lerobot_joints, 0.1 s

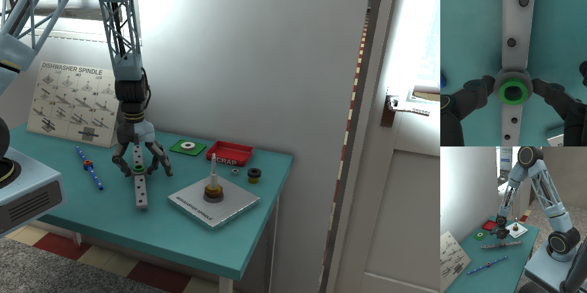R joints 13 34 19 133 -34 18 78, 519 35 47, -1 1 -100, 75 -66 -1, 45, tips 0 -36 176, 30 95 176, 0 33 178, -30 95 176. Torso joints 520. Camera -197 -794 669, 73 52 -45, 58 -81 1
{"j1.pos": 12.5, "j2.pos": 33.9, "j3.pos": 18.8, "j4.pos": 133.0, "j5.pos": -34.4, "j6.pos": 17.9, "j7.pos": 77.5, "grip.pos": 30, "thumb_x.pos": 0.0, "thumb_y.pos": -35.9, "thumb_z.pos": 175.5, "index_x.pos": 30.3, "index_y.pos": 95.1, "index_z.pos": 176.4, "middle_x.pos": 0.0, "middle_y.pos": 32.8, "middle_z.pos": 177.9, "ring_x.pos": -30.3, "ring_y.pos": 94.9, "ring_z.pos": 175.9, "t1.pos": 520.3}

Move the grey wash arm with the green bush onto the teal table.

{"j1.pos": 9.1, "j2.pos": 35.7, "j3.pos": 15.1, "j4.pos": 133.0, "j5.pos": -36.1, "j6.pos": 15.1, "j7.pos": 79.6, "grip.pos": 20, "thumb_x.pos": 0.0, "thumb_y.pos": -15.5, "thumb_z.pos": 169.8, "index_x.pos": 30.3, "index_y.pos": 94.7, "index_z.pos": 176.5, "middle_x.pos": 0.0, "middle_y.pos": 3.7, "middle_z.pos": 168.1, "ring_x.pos": -30.3, "ring_y.pos": 94.6, "ring_z.pos": 176.1, "t1.pos": 520.5}
